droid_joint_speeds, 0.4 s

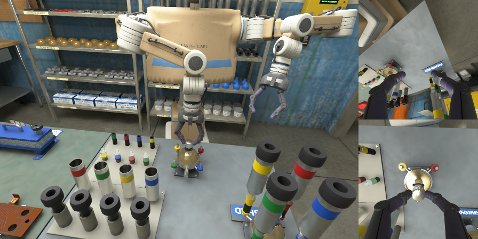R joints 96 -8 -110 77 -70 9 97, 372 -27 888, 0 0 -100, 18 98 0, 23, tips 0 -20 146, 0 19 146. L joints 109 57 -98 138 -72 -3 42, 343 250 1000, 27 -22 -94, 65 76 0, 54, tips 0 36 146, 0 -35 147. Torso joints 528. Base. Camera 950 -104 1357, -84 5 -54, 4 100 3

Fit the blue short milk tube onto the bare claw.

[-0.02, 0.01, 0.09, -0.02, -0.10, -0.03, 1.93, 0.94, 0.000, 0.000, 0.000, 0.000, 0.000, 0.000, 0.03, 0.00, 0.01, 0.00, -0.01, 0.04, 0.01, 0.57, 0.000, 0.000, 0.000, 0.000, 0.000, 0.000, -0.010, 0.000, 0.000, 0.000]
